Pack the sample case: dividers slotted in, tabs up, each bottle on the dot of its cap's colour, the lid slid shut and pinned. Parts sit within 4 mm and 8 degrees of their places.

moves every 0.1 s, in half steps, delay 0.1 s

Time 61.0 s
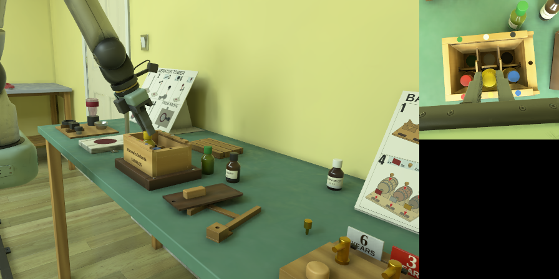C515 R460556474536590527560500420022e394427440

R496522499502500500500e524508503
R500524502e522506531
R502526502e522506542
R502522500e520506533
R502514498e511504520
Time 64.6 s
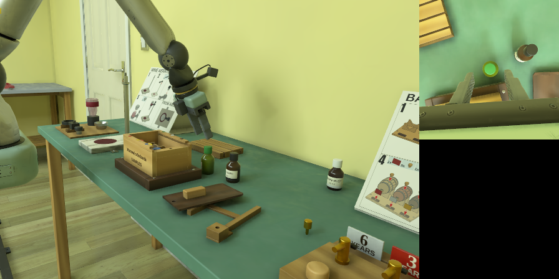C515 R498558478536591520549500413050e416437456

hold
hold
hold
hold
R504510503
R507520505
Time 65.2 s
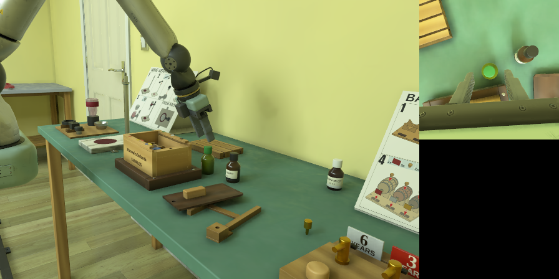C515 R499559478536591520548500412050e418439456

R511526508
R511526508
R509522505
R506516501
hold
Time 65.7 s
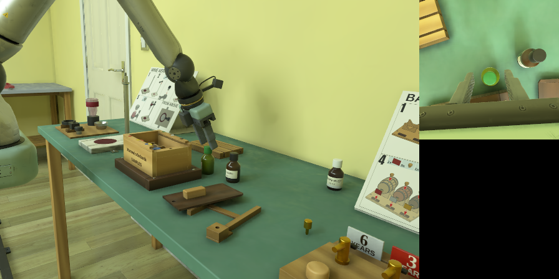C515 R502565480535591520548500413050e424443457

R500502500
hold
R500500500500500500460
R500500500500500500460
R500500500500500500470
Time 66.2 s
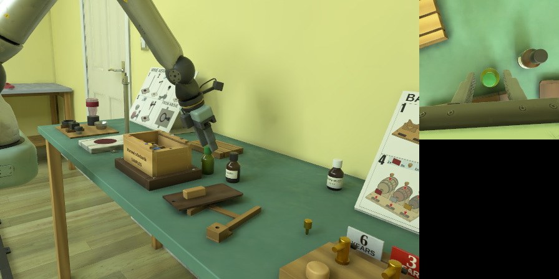C515 R502566480536591520548500412030e424443456

hold
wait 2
R500484500
R498464502
R492438503500498500500
R483420506500496500500
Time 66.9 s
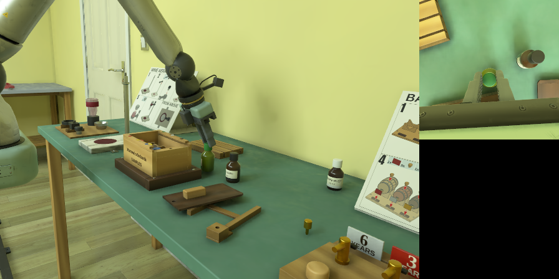C515 R502562480536591520548500413022e422441457

R469412508500494500500
R456414512498492500500
R443420516500492500500
R430430521500492500500
R422442523500494500500
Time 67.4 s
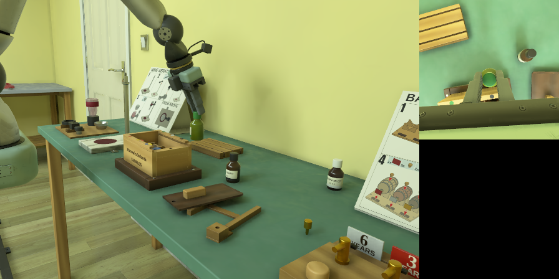C515 R492540483535591522554500416022e402430457

R416456525500494500500
R412476526500492500500
R416498525500492502500
R437520519
R460534513500498500500
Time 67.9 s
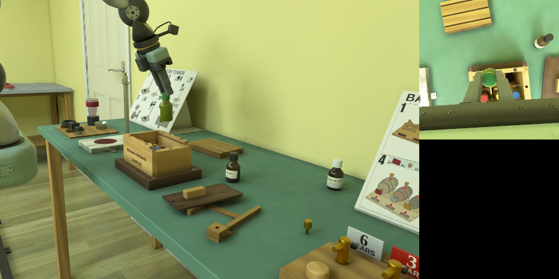C515 R468530489533591524559500419022e380424451

R479534507500498500500
R492524501
R498512500
hold
R500500500
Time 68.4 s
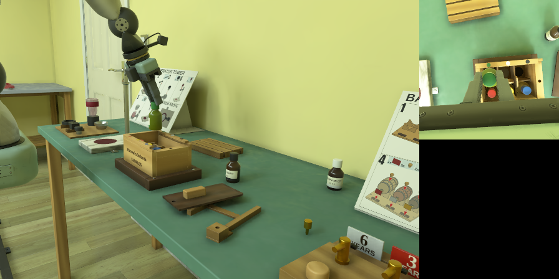C515 R463537491533591524560500420022e380424452

hold
R500502500
R500508500
R500520500
R500536500
R500548500
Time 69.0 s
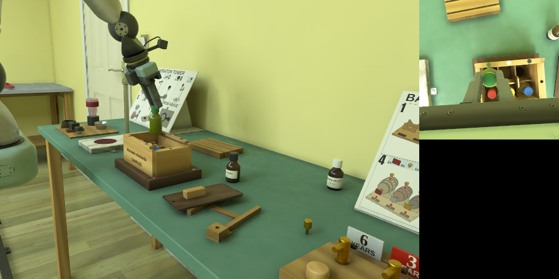C515 R463541491533591524560500420022e382424453

R500558500
R498564500
R500564500
R500556500
R500544500
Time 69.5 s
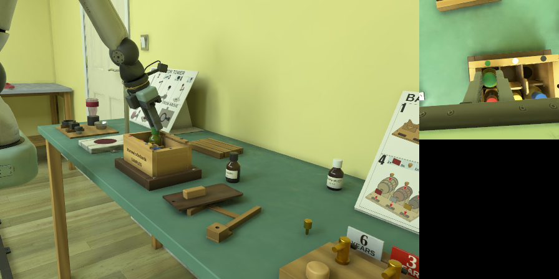C515 R463557491533591524560499420022e396428455

R498532500
R500520500
R500510500
hold
hold
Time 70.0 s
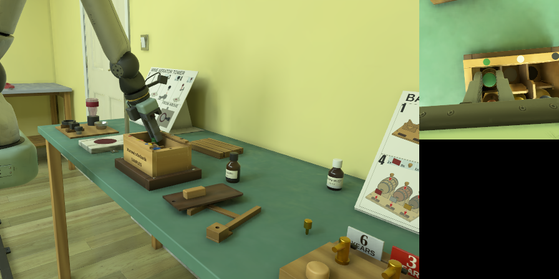C515 R463564491533591524560499420022e407432452

R500500500
hold
R500500500500500500510
R500500500500500500505
hold
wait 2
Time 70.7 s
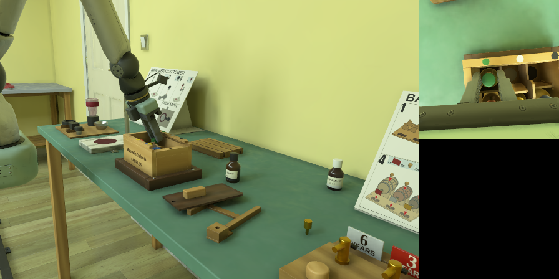C515 R463564491533591524560499420027e407432452

hold
R500484500
R500466500
R502450498
R511444493
R535452481500504500500
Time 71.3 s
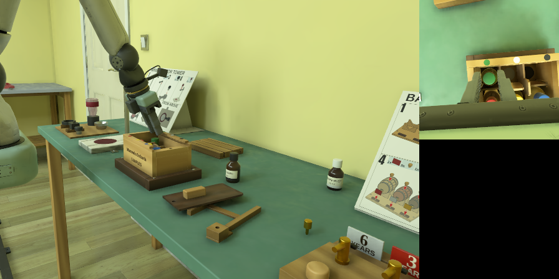C515 R463558491533591524560500420027e399429455

R559466466500508500523
R579482457500510500500
R586492451500512500500e541516508
R590502450500514500500
R587508454500514498500
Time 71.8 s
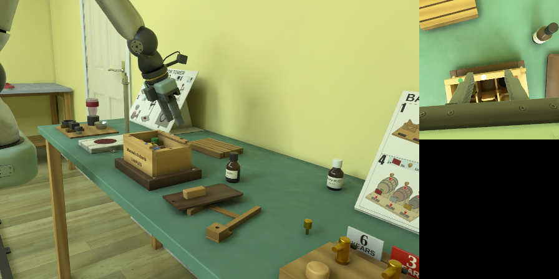C515 R480549481534591522554500416050e399429456

R588512452500514498500
R587516454500514498500
R585522457500514498500
R580524461500512500500
R567524469500510500500
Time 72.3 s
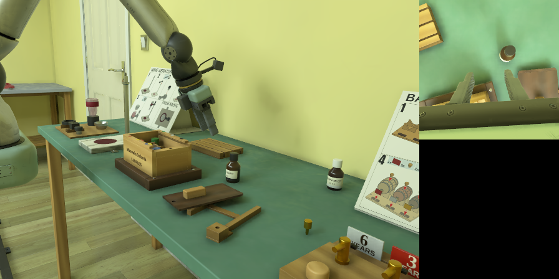C515 R504553468538591517542500409050e416438456

R549524479500506498500
R532520488
R519516497
R506510501
R502504500500502500500
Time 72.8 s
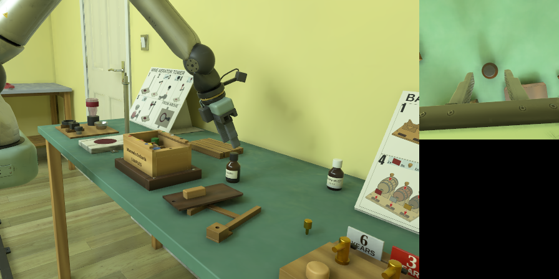C515 R516559463539591516538500408050e427445456

R500500500
hold
R500500500
R504510503
R508520503
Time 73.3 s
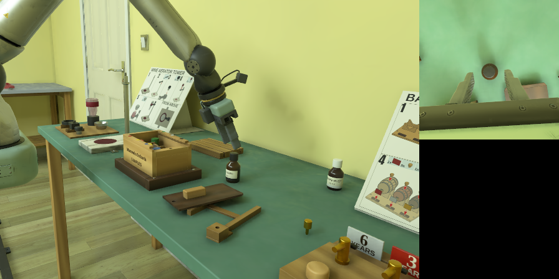C515 R517559463539591515537500407050e427445456

R512526504
R512526504
R510522503
R508514503
R502508502
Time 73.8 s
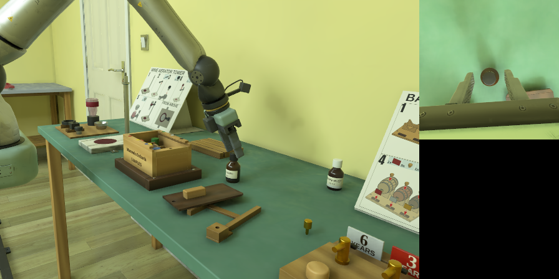C515 R519566464539591515537500407050e432450456

hold
hold
R500500500500500500460
R500500500500500500460
R500500500500500500466
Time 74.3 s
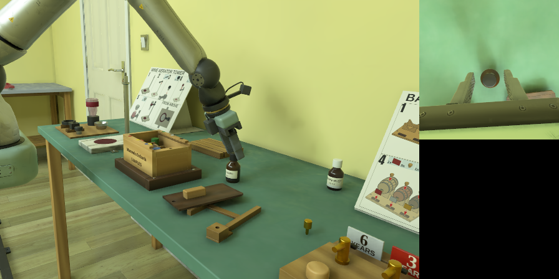C515 R520567465539591515537500407033e432450456

hold
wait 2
R500484500
R498466500500498500500
R490444501500494500500
R479430503500492500500
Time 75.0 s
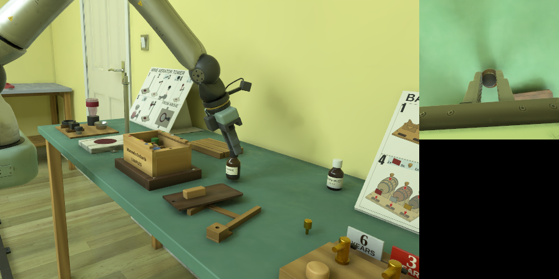C515 R519563465539591516538500407022e430448456

R463422507500490500500
R448424511500488500500
R436430511500486500500
R426440512500486500500
R419450513500486500500
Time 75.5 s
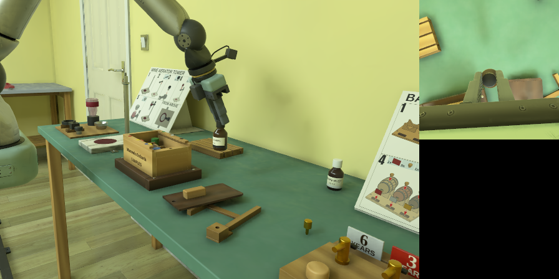C515 R508543467537591520547500412022e414436455

R415458514500486502500
R413472516500486502500
R417488515500488500500
R434504511500492500500
R453516507500494502500
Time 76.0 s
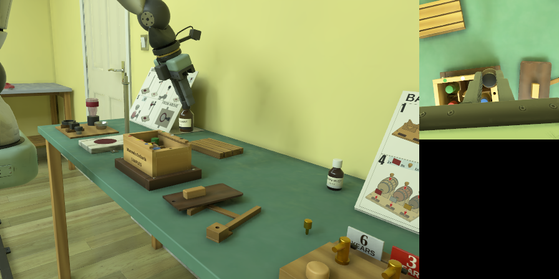C515 R484534471535591524558499419022e392426451

R473520504
R488518500
R496512499
hold
hold
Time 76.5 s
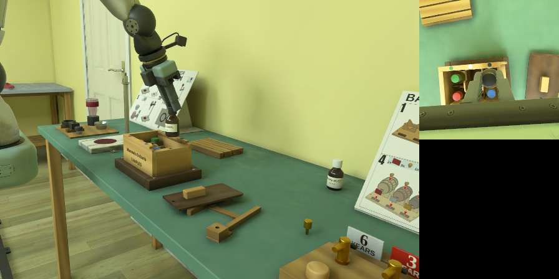C515 R477538472533591525560500420022e390425450

hold
R502508500
R502520502
R500538502
R498550500502498500500
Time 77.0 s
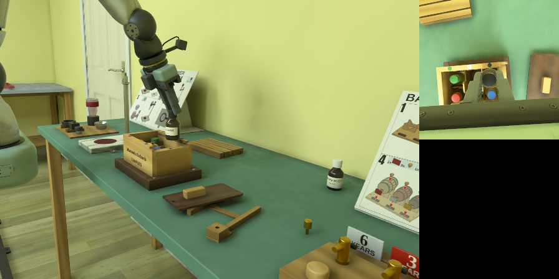C515 R478541472533591525560500420022e391426450

R500558500
R500564500500500500500
R500564500e553522495
R500558500
R500544500
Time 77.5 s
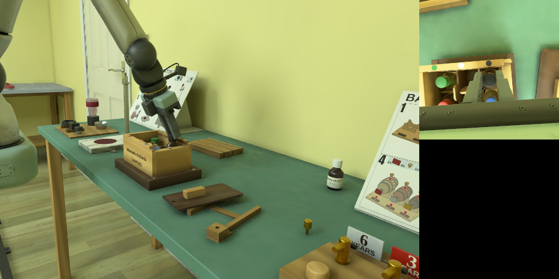C515 R477558472533591525561500420022e405431449

R498530500
R498518500
R500512500
hold
hold
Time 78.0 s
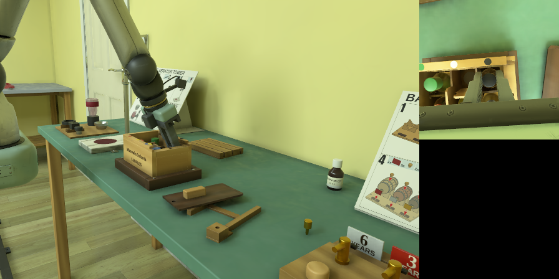C515 R477565472533591525560500420022e412434445

hold
R500500500500500500510
R500500500500500500505
hold
hold
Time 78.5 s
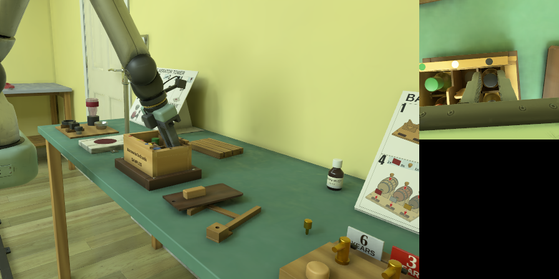C515 R477565472533591525561500420027e412435445

hold
hold
R500482500
R500462500
R502448500
R512446498
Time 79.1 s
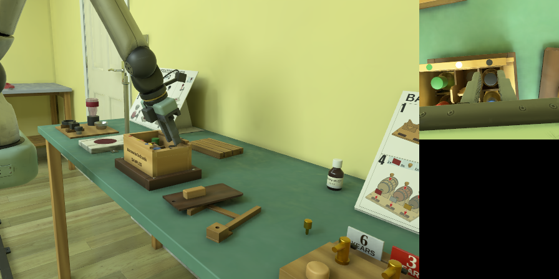C515 R477559472533591525561500420027e408432448

R543454494500504498500
R574466488503510496523
R597478483505514495500
R605488482505516495500
R610494481503518492500
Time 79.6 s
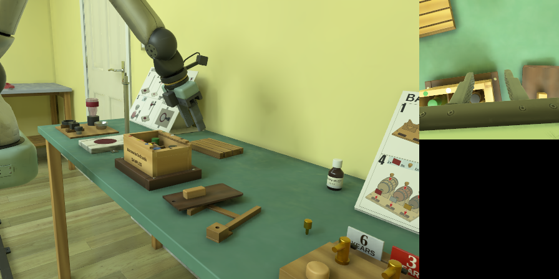C515 R495549469538589525554500416050e408432452

R609498483503520490500
R610500481503522490500
R610504481505522491500
R609506483503522490500
R610508481503522490500
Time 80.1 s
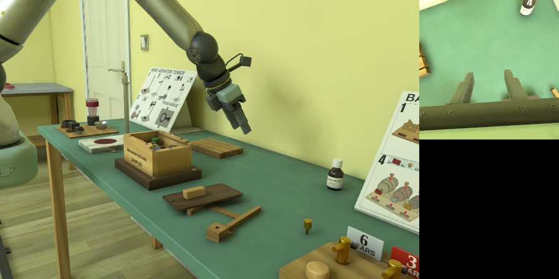C515 R526549464548585519536501407050e424443455

R609510483504522488500
R610512479502522488500
R609514483501520490500
R609518485501520490500e559588528
R605522482501518490500e557596524
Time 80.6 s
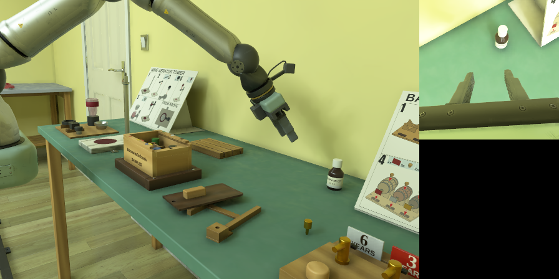C515 R556552459558580510517500402050e441461461

R599524484501516490500
R585526488501514492500
R566526491501510494500
R543522496
R525518497
